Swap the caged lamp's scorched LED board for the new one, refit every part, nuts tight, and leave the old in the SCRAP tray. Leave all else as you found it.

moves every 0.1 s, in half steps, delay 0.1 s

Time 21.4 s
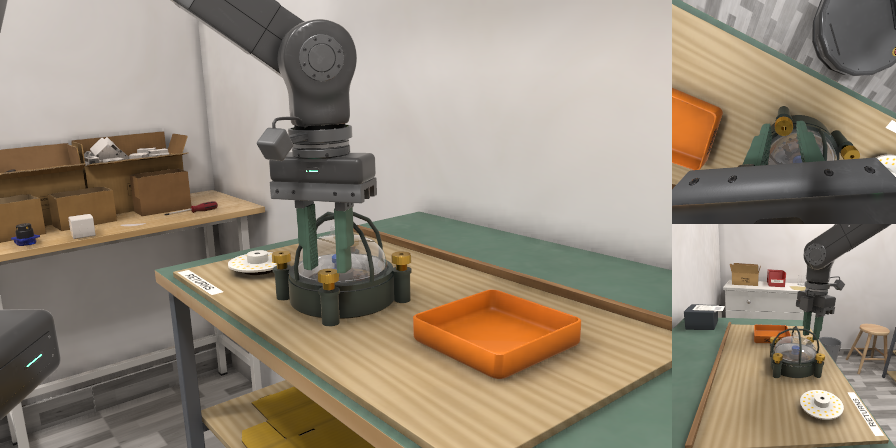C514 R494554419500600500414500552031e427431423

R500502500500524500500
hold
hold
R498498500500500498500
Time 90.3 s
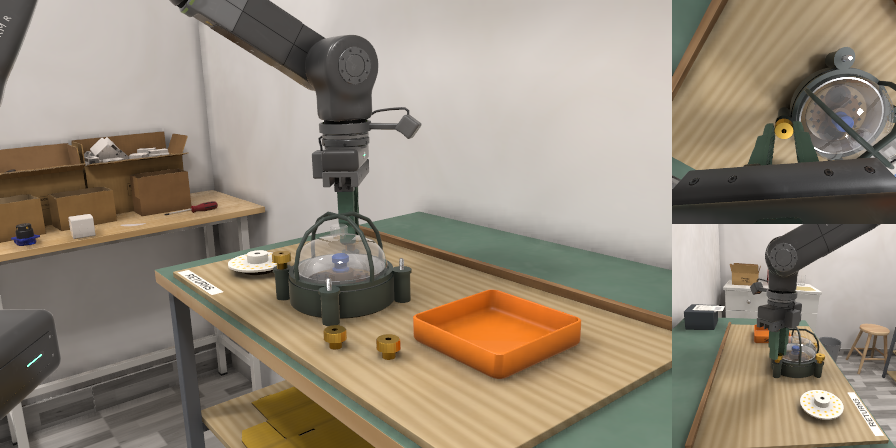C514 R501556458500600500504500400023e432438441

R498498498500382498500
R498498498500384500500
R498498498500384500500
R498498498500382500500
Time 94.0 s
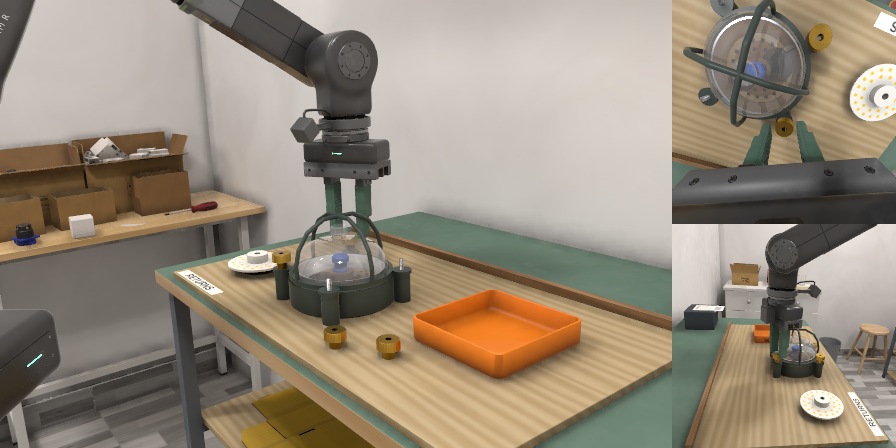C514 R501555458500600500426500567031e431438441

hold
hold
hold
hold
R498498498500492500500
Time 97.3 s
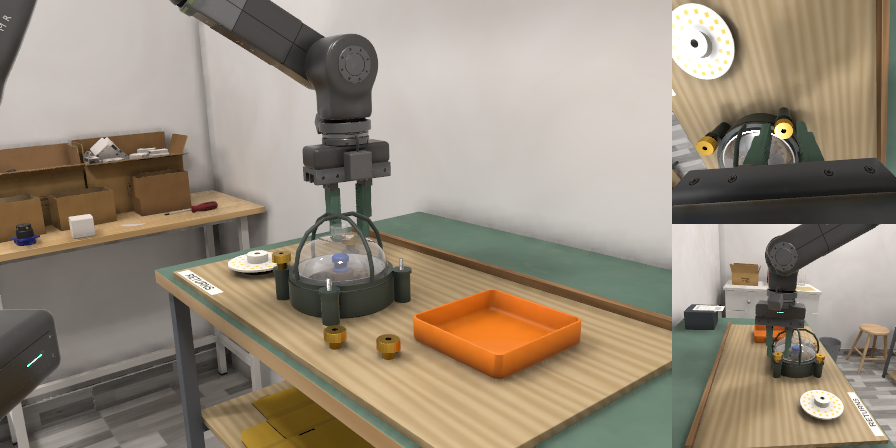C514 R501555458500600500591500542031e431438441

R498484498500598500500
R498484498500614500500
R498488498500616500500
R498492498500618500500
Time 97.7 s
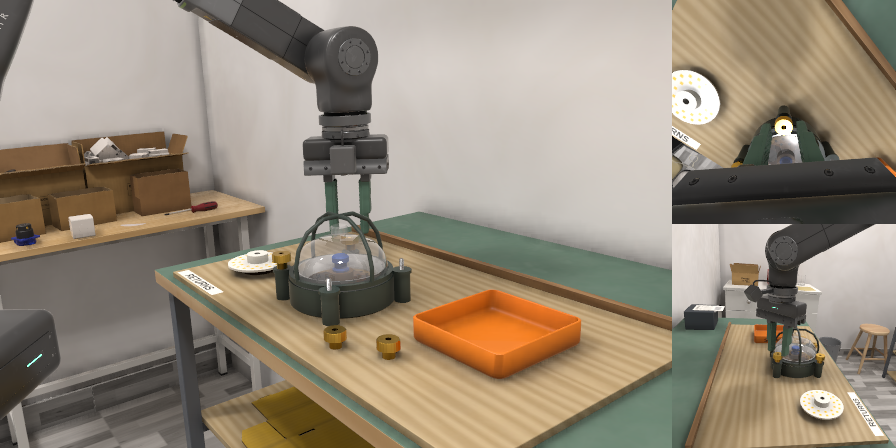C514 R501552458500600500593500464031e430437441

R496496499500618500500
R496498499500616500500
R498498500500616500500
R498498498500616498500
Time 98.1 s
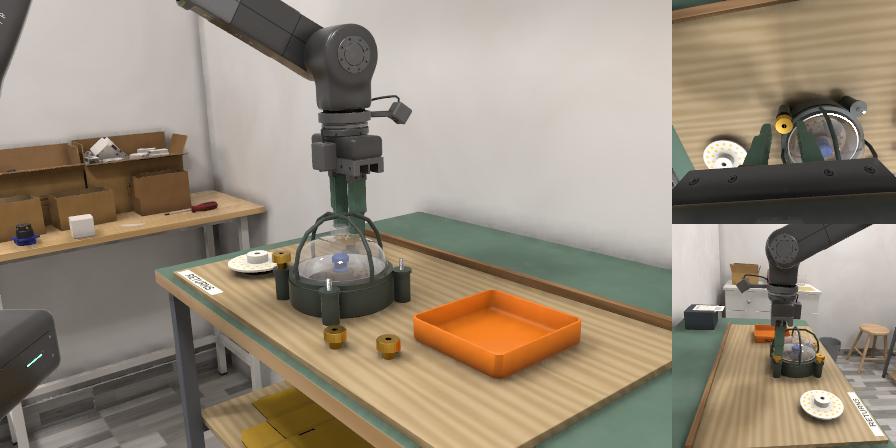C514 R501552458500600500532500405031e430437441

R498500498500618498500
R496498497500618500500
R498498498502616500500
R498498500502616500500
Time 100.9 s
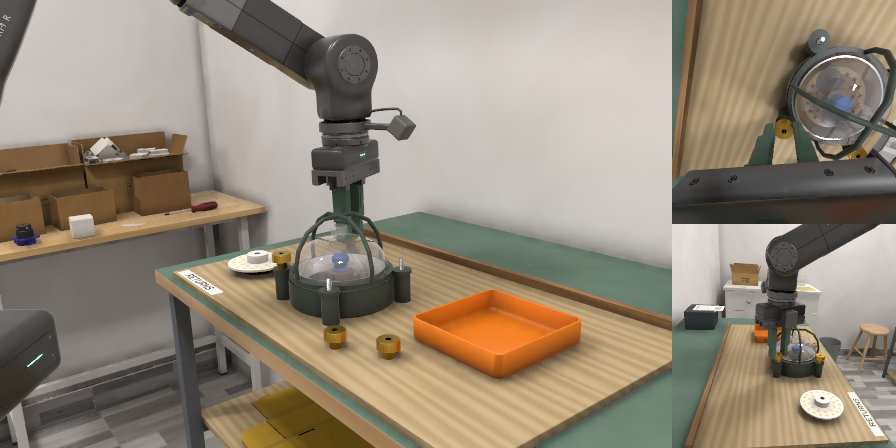C514 R501555458500600500472500404023e431438441

R496498497500384500500
R496498497498382500500
R496498497500382500500
R496496497500384500500
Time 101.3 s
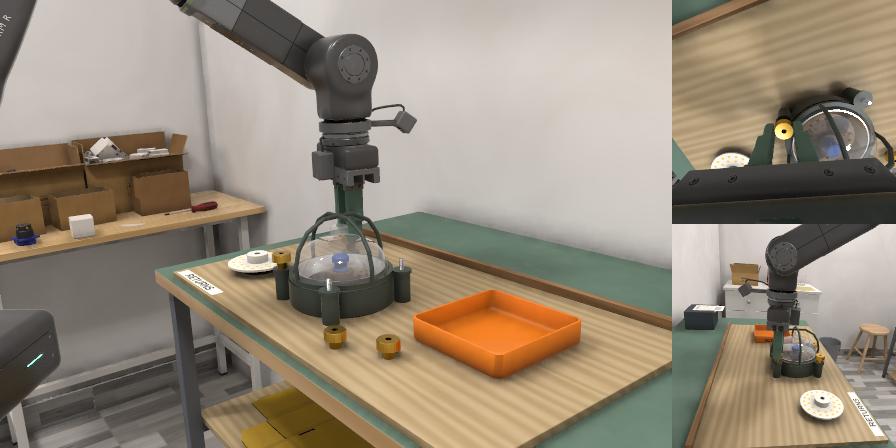C514 R501555458500600500547500412023e431438441

R496496497498384500500
R496496497498382500500
R496496497500382500500
R496496497500384500500
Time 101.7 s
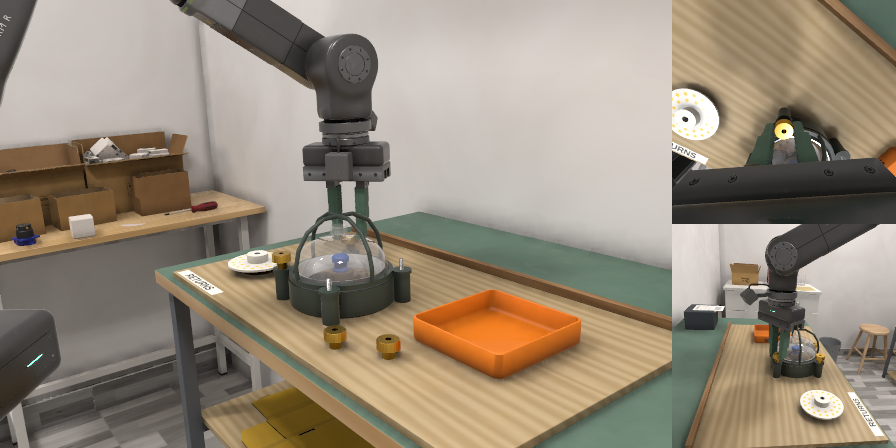C514 R501555458500600500600500491023e431438441

R498498498498392500510
R498498498500432500508
R498498498500476500500
hold
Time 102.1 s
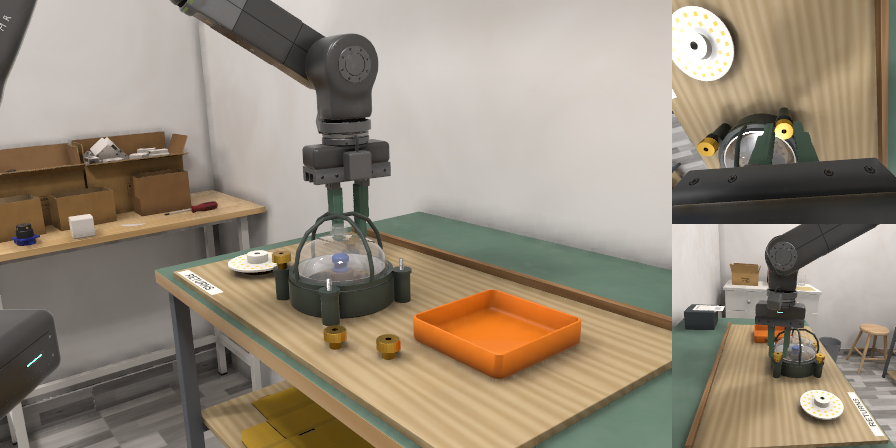C514 R501555458500600500591500542023e431438441

hold
R498498498
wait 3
R498490500500548498500
R498484500500598498500
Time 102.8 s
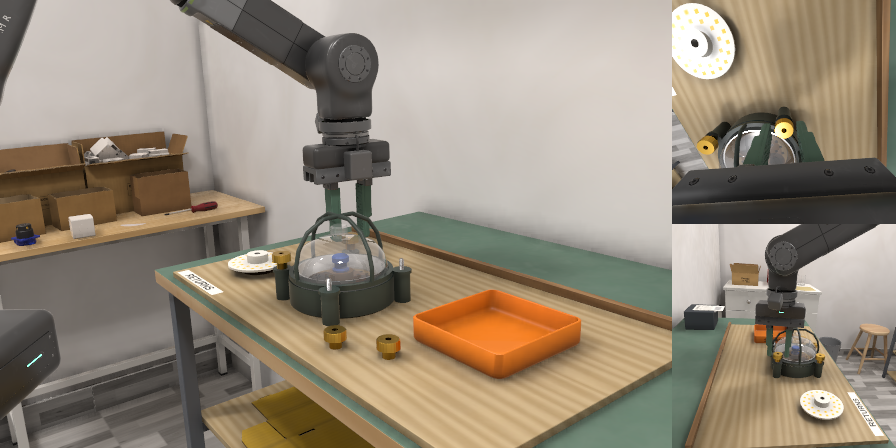C514 R501555458500600500593500538031e431437441

R496484497500616500500
R498488498502616500500
R498492498502616500500
R498496498500616500500
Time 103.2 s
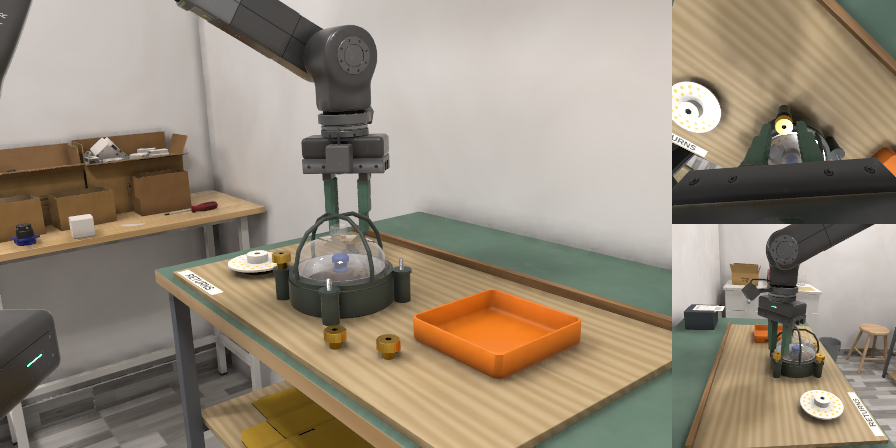C514 R501552458500600500589500454031e430437440

R498498500500618500500
R496498499500618500500
R496498499500616500500
R498498498500616500500
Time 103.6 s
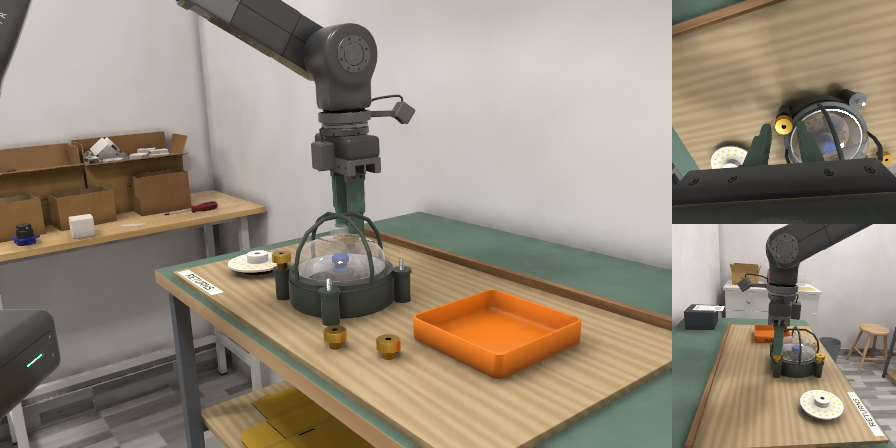C514 R501552458500600500521500402031e430436441

R498498498500616500500
R498498498502616500500
R498498500502618498500
R498498500500618500500
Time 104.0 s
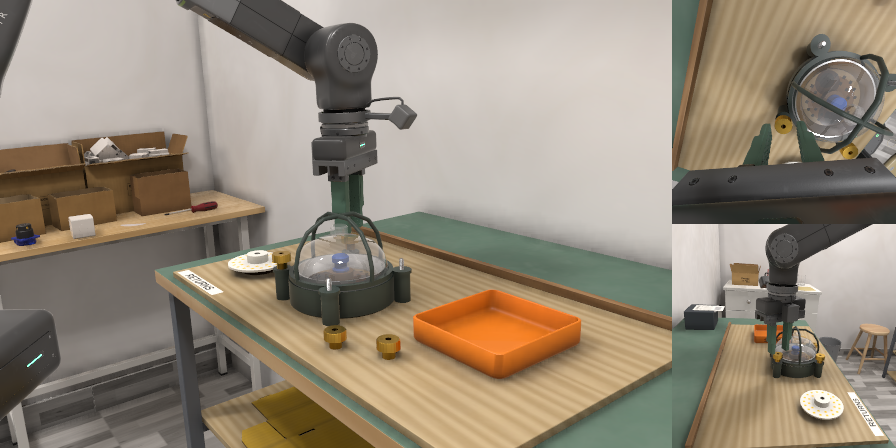C514 R501552458500600500438500422031e430436440

R498498500500616500500
R498500498500616500500
R496502497500616500500
R498506498500616500500
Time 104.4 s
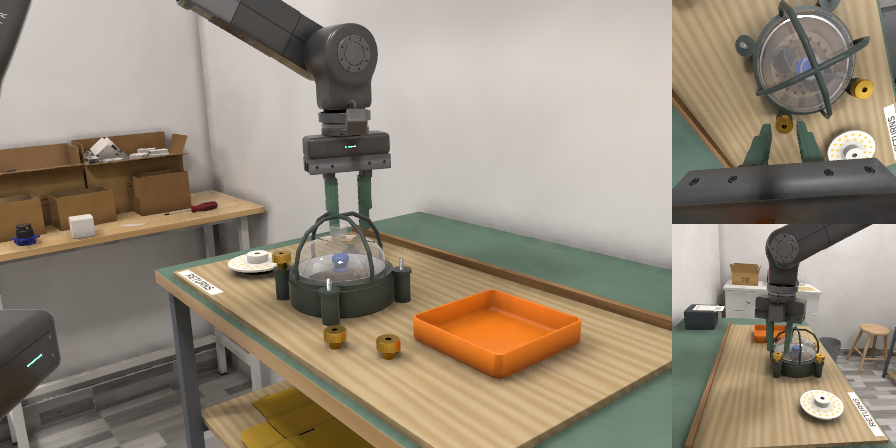C514 R501552458500600500401500487031e430437441

R498512500500618498500
R498514500500610498469
R498508500500568500500
hold
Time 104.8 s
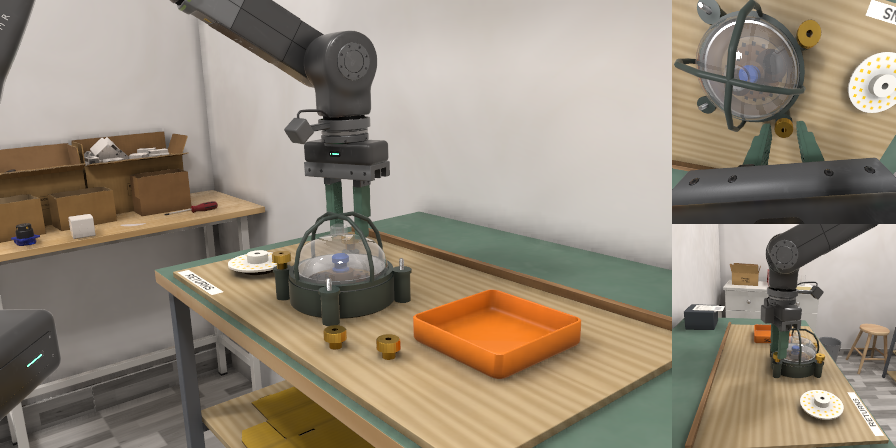C514 R501555458500600500426500567031e431437441

R498498498
hold
hold
R498498498500492500500
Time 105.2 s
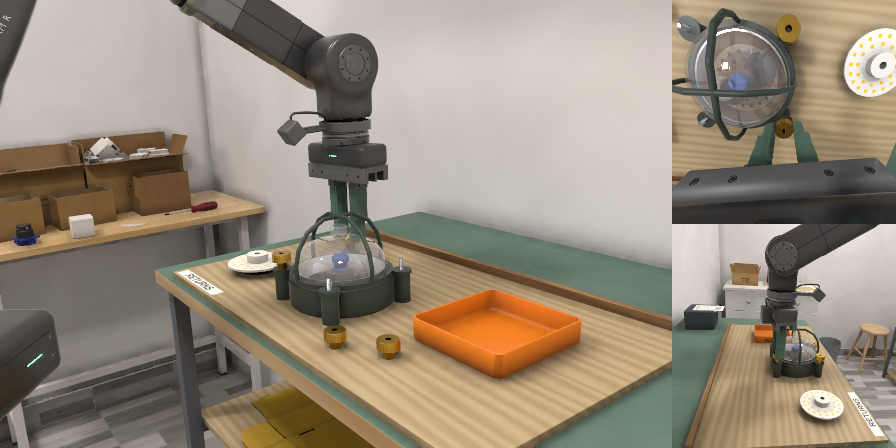C514 R501555458500600500433500574023e431438441

R498498498500452500500
R498498498500408500500
R498498498500386500500
R498498498500382500500
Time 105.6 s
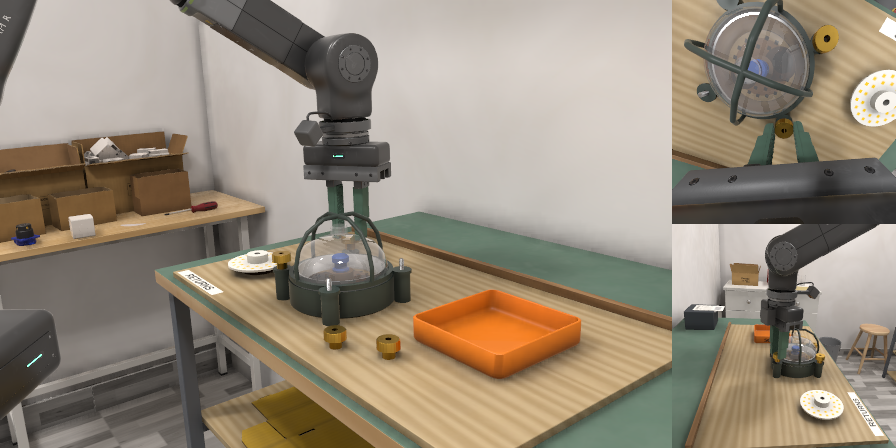C514 R501555458500600500403500525023e431438441

R498498498500382500500
R498498498500382500500
R498498498500382500500
R498498498500384500500
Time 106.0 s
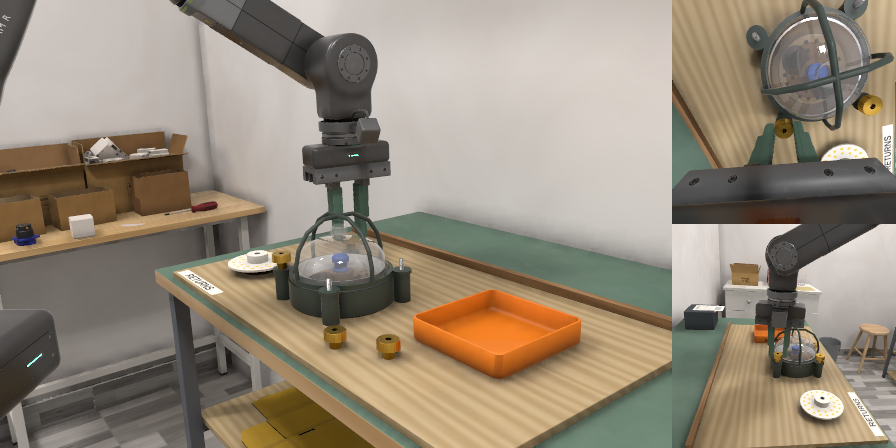C514 R501555458500600500413500450023e431438441

R498498498500384500500
R498498498500382500500
R498498498500382500500
R498498498500382500500
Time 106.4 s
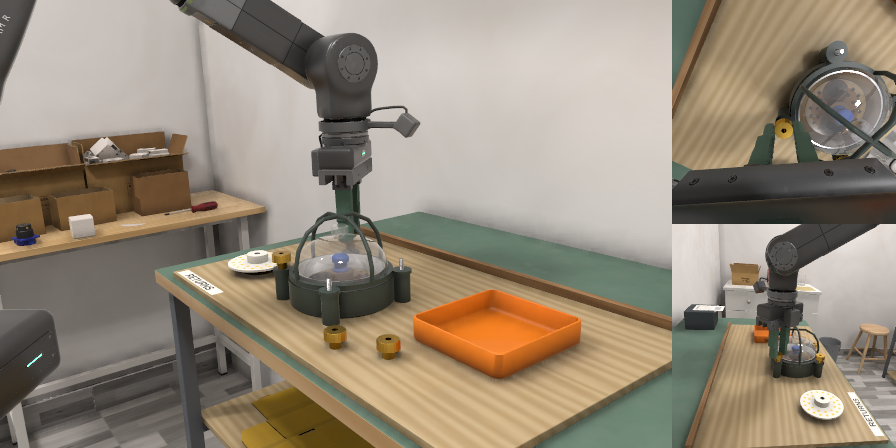C514 R501555458500600500484500401023e431438441

R498498498500382500500
R498498498500382500500
R498496498500382498500
R498494498500382498500
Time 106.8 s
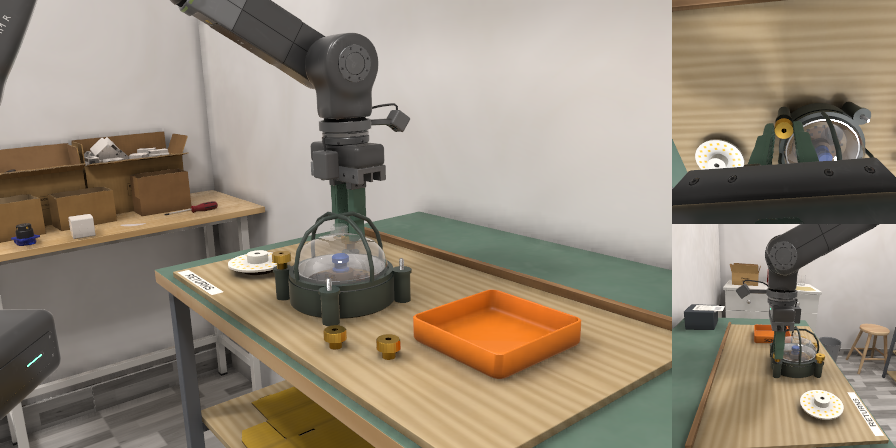C514 R501555458500600500566500425023e431438441

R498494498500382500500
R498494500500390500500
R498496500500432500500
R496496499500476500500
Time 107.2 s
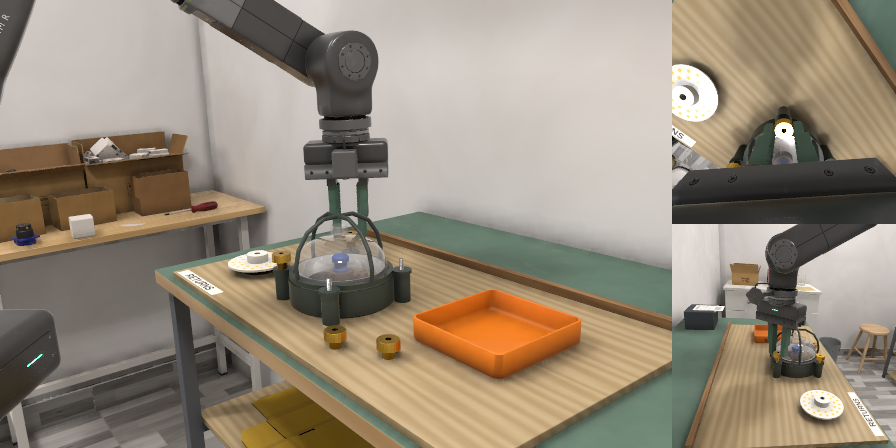C514 R501554458500600500600500500023e431437441

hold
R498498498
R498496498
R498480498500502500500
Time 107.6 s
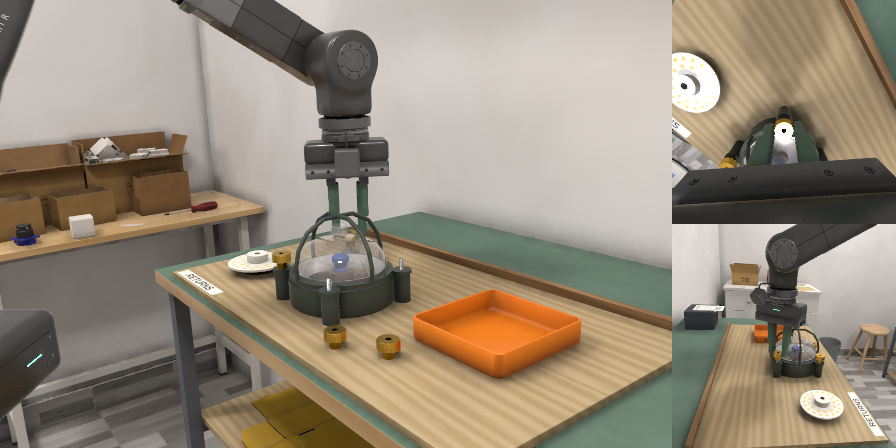C514 R501554458500600500600500502024e431437441

R502468500500508500500
R514478511500530500500
R530498524500556500500
R548522535500578500500
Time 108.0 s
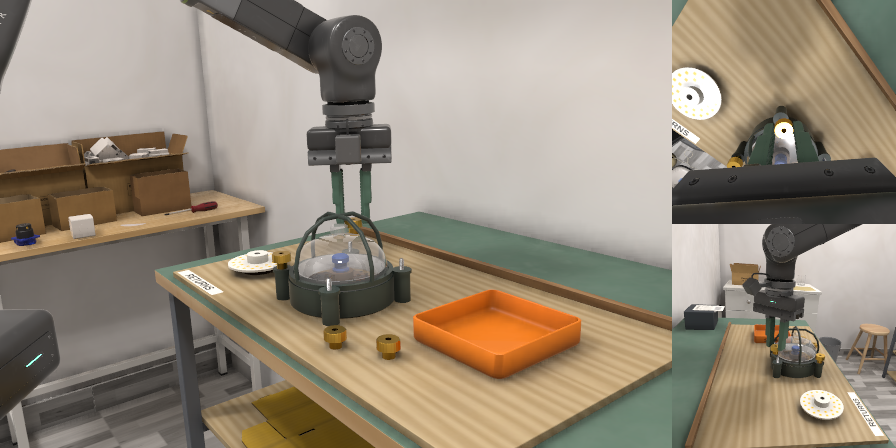C514 R505550460500600500598500479023e432438442

R557540541500592498500
R548554535500588498500
R534558525500574498500
R516548511502546500500
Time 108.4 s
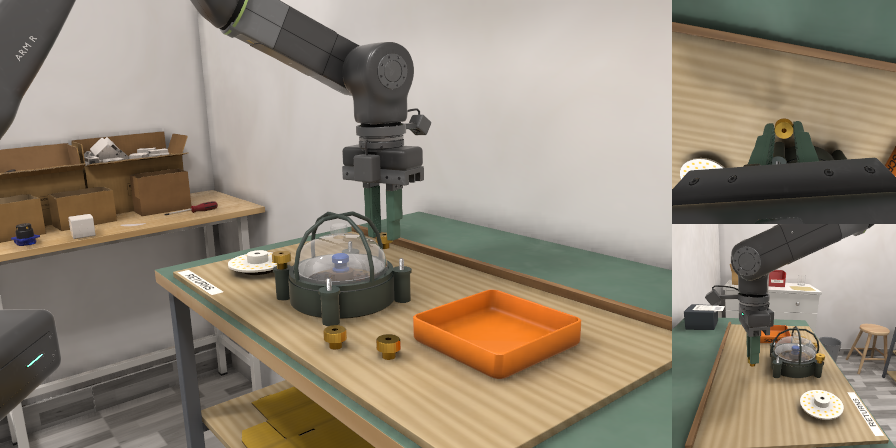C514 R516561468500600500566500425023e442449448

R504534503502520500500
R498516498
hold
hold
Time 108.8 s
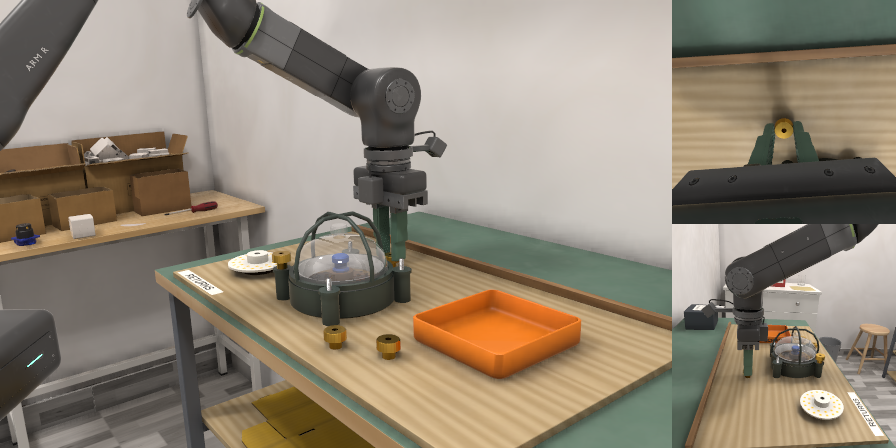C514 R516566469500600500559500420023e444452449

R498498498500500500512
hold
hold
hold
R498496500
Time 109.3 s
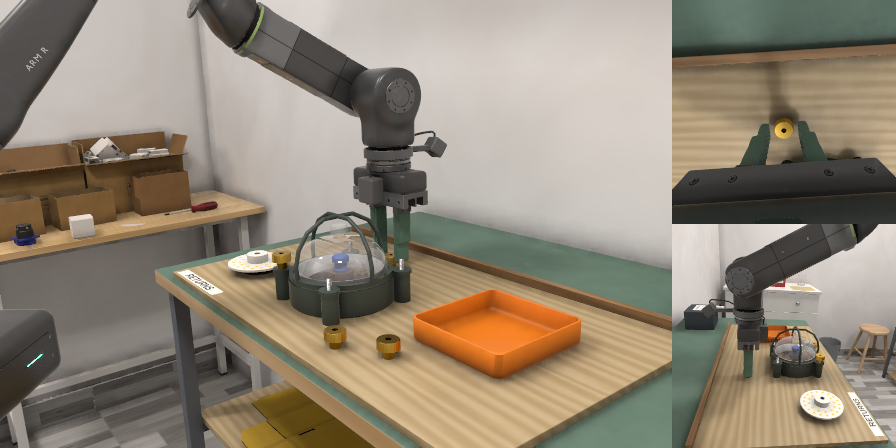C514 R516566468500600500559500419035e444452449

R496480499500502500500
R491458494500506498496
R475436481500522498500
R457422470500538500500
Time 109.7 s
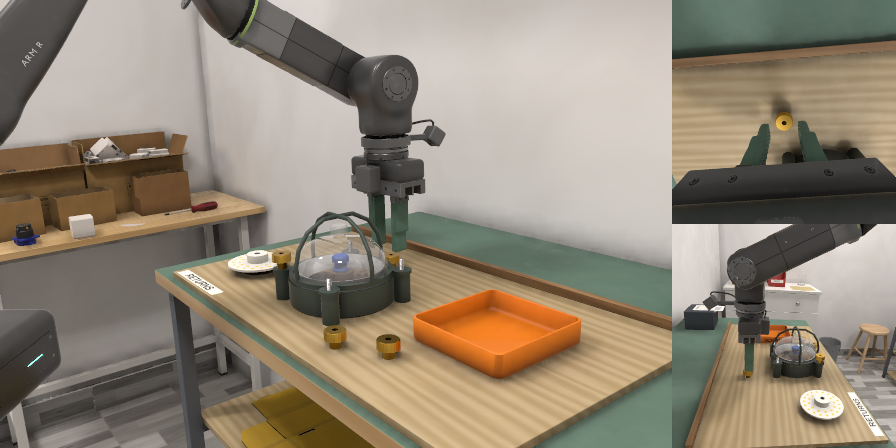C514 R515560468501600500556500417034e442449448

R443414459500550500500
R431414453500556500500
R423422445500558502500
R415436442500558502500
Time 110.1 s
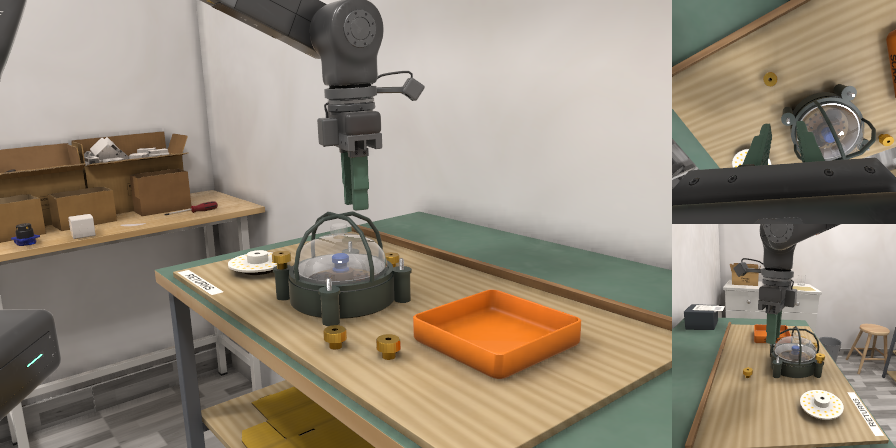C514 R500540457501600500515500401031e424432438

R410464437500556500500
R410492437500554500500
R428532450500556502500
R451560467500556502500
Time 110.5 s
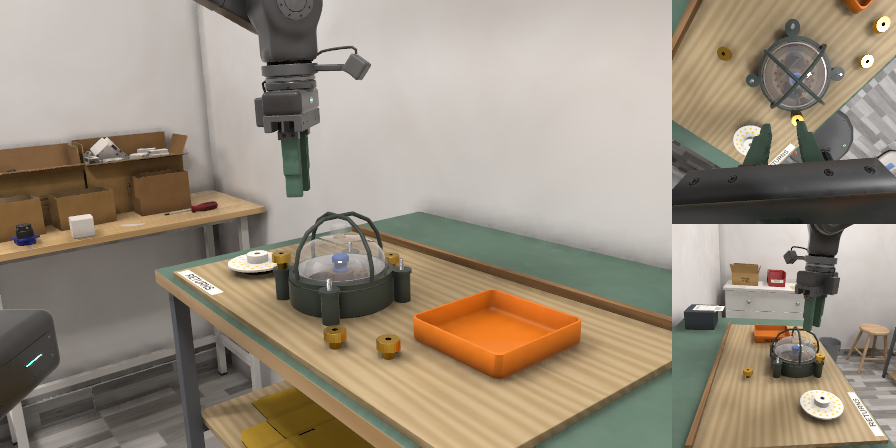C514 R482539445501600500472500404031e410424429

R473566481500544500500
R487552492500530500500
R496530497
R500508500500504500500
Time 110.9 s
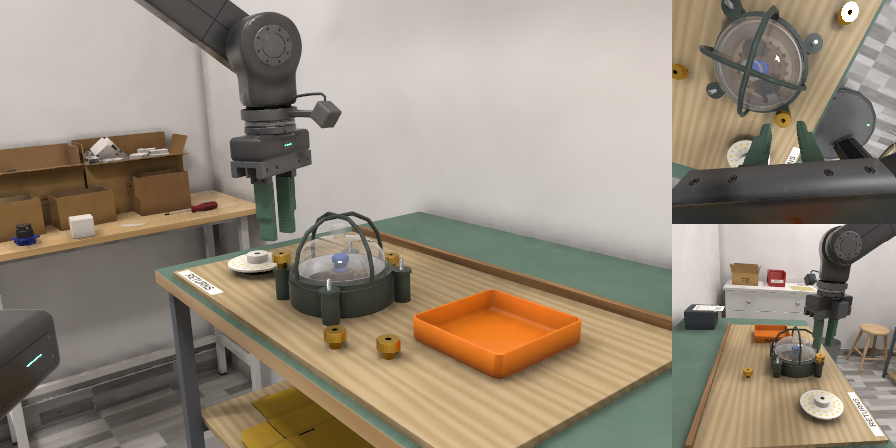C514 R478550442500600500450500413031e414426431

hold
R498498500
R498502500
R500512498
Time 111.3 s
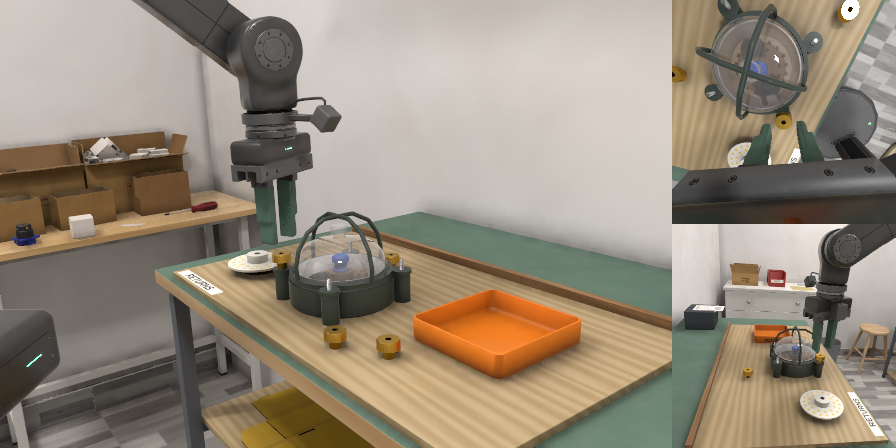C514 R478550442500600500450500413031e414426431

R500522498
R500524500
R498520500
R498512500
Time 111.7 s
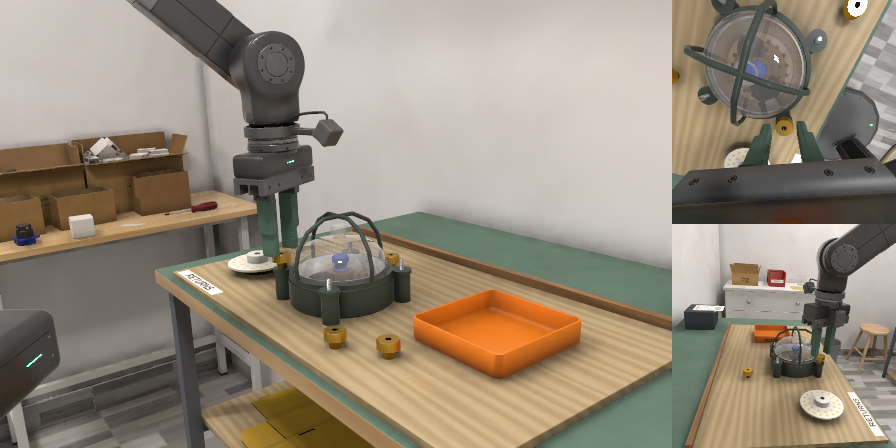C514 R479555442500600500450500413031e417427432

hold
hold
R498498498500500500469
hold
hold
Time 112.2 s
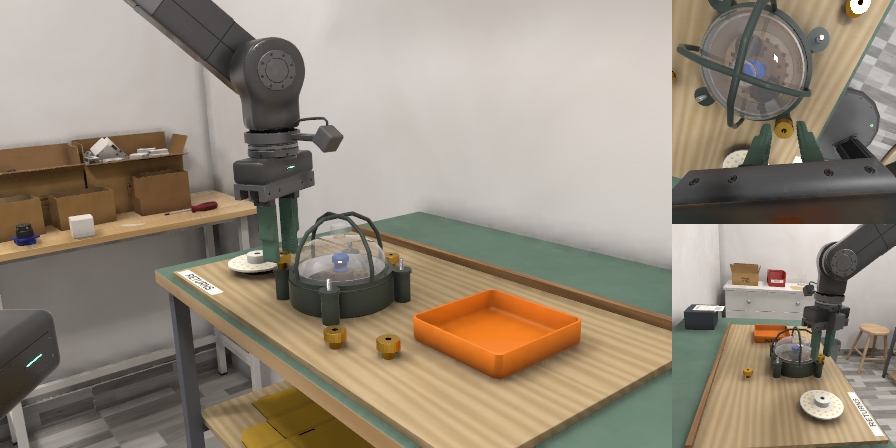C514 R479556442500600500450500413031e418428433

hold
hold
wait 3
R498498500500454500500
R498498500500408500500
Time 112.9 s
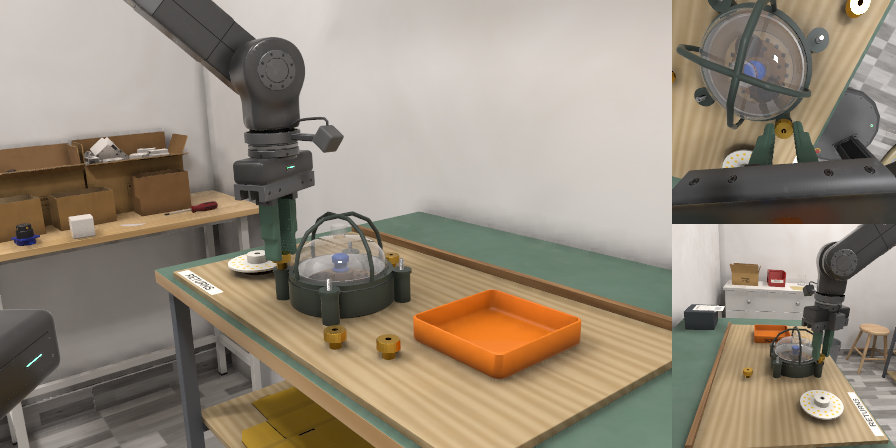C514 R479556442500600500454500411023e418428433

R498498500500390500500
R498498500500390500500
R498498500500390500500
R498498500500390500500
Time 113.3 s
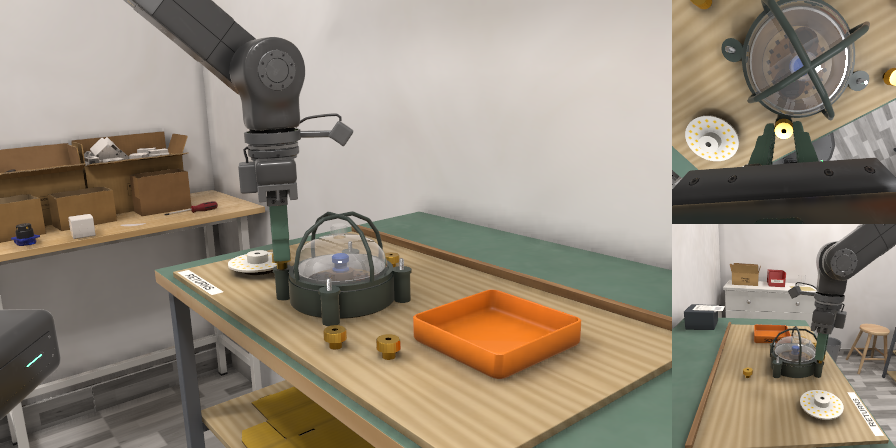C514 R479556442500600500523500403023e418428433

R498498500500390500500
R498498500500390500500
R498498498500388500500
R498498498500388500500
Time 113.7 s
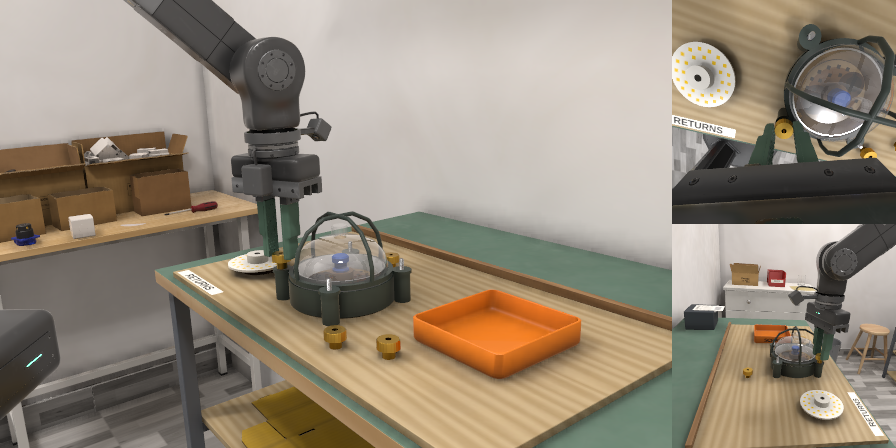C514 R479556442500600500592500461023e418428433

R498498498500390500500
R498498498500390500500
R498498498500390500500
R498498498500390500500
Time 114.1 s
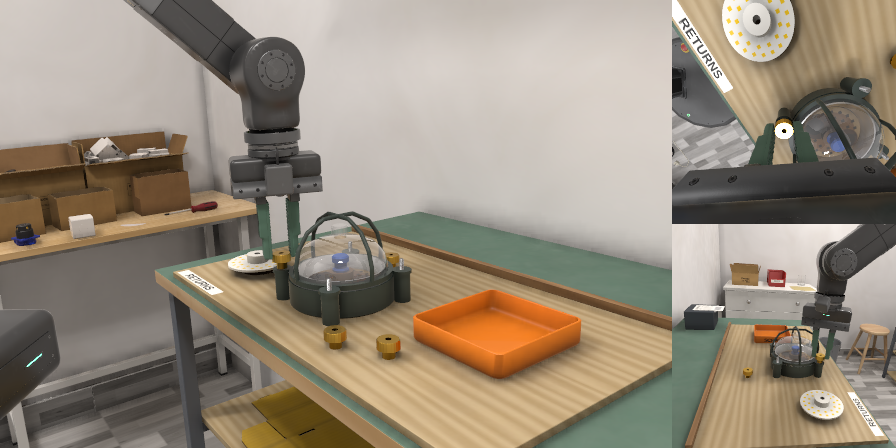C514 R478556442500600500591500542023e418428433

R498498500500390500500
R498498500500390500500
R498498500500390500500
R498498498500396500510
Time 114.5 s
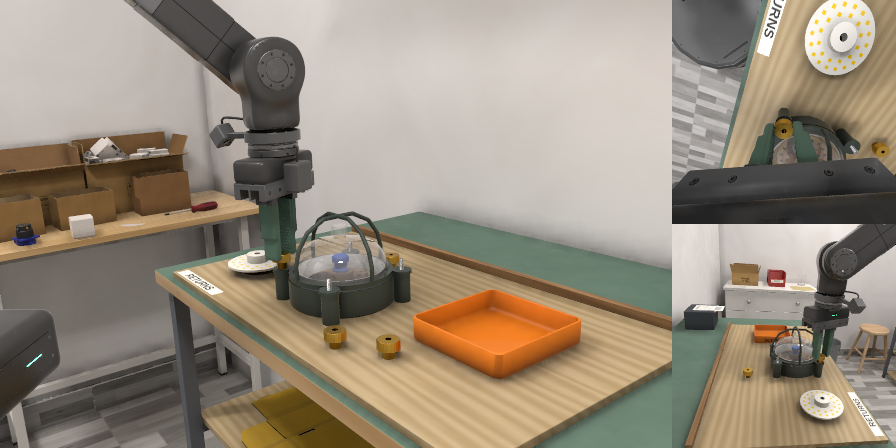C514 R478556442500600500530500595023e418428433

R498498498500436500508
R498498498500478500500
hold
hold
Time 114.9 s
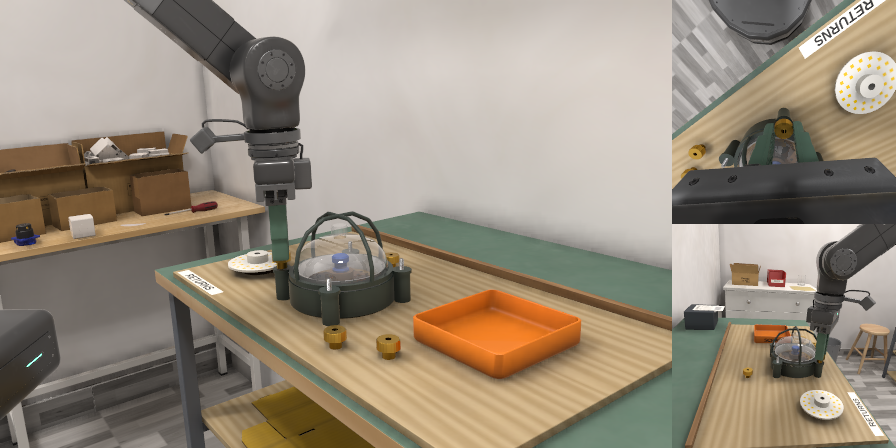C514 R478556442500600500491500600030e418428433

hold
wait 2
R498492500500546498500
R498484500500592498500
R498484500500608500500
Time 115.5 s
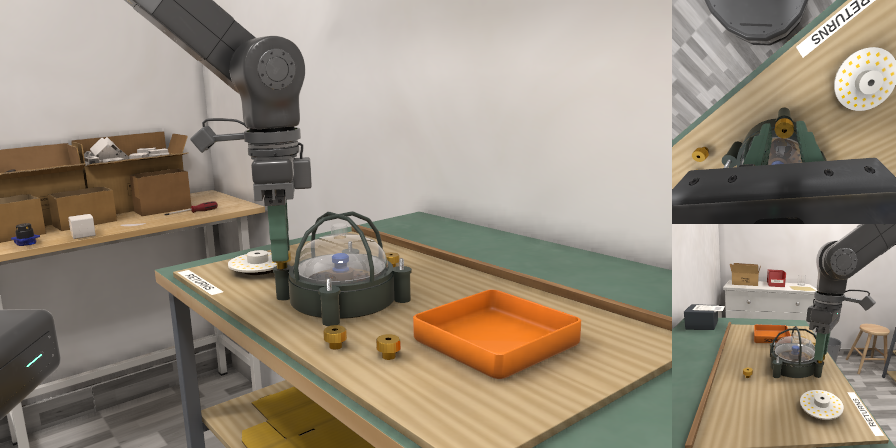C514 R479555442500600500505500600031e417427432

R498488500500610500500
R500494500500610500500
R498498498500610500500
R498500498502610500500
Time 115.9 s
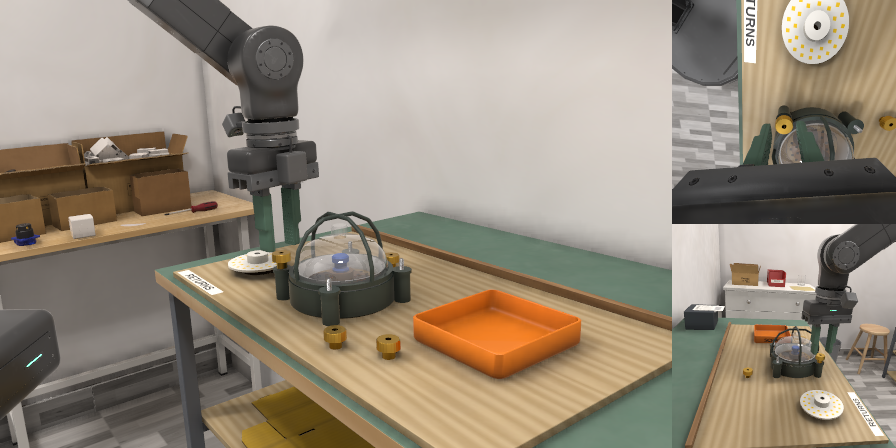C514 R479553442500600500583500556031e416427432

R498498500502610500500
R498498500500610500500
R498498500500610500500
R498500500500610500500
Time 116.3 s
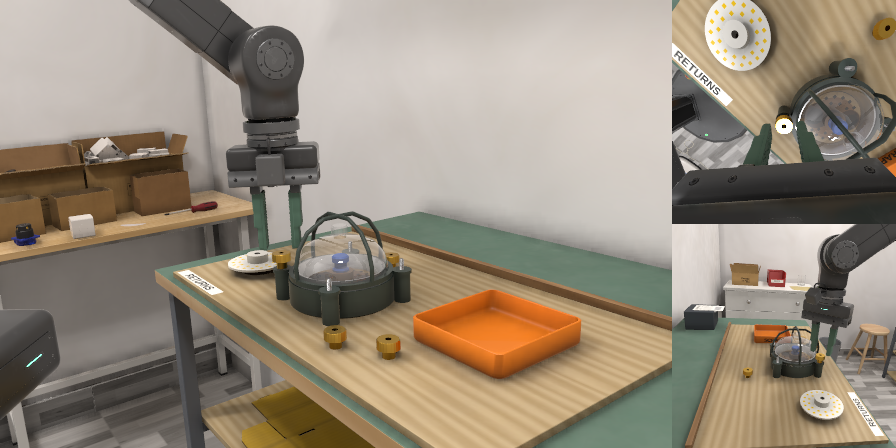C514 R478553442500600500597500476031e416427432

R498500498500610500500
R498498498500610500500
R498498500500610500500
R498502500500610500500
